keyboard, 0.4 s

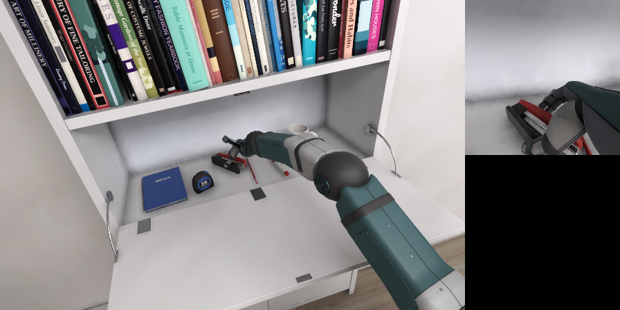R -89 567 878, -62 76 18, 26 -1 97, 59, tips 15 9 125, 21 85 125, 4 82 125. Camera 578, -7 53 85, 99 13 0

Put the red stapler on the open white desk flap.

> x19 thumb 1 16 -2 index 0 -13 -1 middle 0 -4 -1
